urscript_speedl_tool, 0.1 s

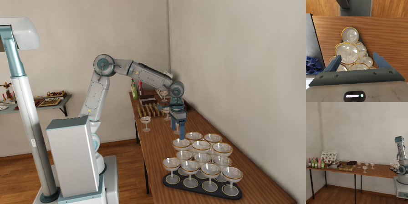R 94 469 911, -1 100 0, -27 0 96, 100. Base. Camera 729, -2 31 95, 100 6 0

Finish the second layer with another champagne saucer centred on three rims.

speedl(in_tool([0.006, 0.236, 0.014, 0.02, -0.01, -0.27]), a=5)
rq_move(10)
set_base([0.000, 0.000, 0.00])
